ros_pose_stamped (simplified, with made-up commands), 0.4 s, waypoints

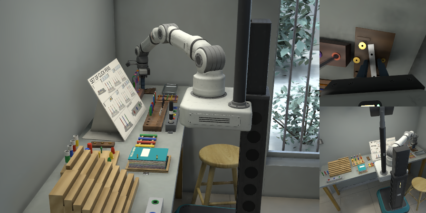R 499 -593 808, 0 0 -100, 30 -95 0, 28. Base. Camera -53 1874 1531, 17 -93 -32, -98 -18 0
pose: {position: {x: 0.4994, y: -0.5927, z: 0.8079}, orientation: {x: 0.988, y: 0.153, z: -0.002, w: 0.002}}
gripper: {position: 0.0276}
base: {forward: 0.0000, left: 0.0000, turn_left: 0.000}

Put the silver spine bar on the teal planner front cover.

pose: {position: {x: 0.4996, y: -0.5927, z: 0.8066}, orientation: {x: 0.988, y: 0.152, z: -0.002, w: 0.002}}
gripper: {position: 0.0196}
